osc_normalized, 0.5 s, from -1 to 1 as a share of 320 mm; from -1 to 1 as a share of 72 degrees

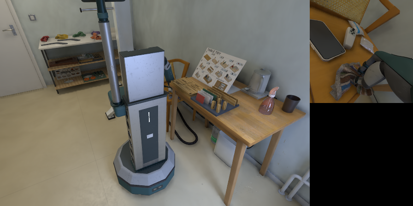R 431 -543 478, 0 0 -100, 55 -84 0, 4, tips 16 27 125, 21 45 124, 5 47 126. Base. Camera -982 318 1475, 76 -33 -56, -41 -91 -2

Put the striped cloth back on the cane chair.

[0.000, 0.000, 0.000, 0.000, 0.000, 0.000, -0.59, -0.011, -0.171, 0.027, 0.008, 0.189, 0.031, -0.003, 0.170, 0.014, 0.000, 0.000, 0.000]
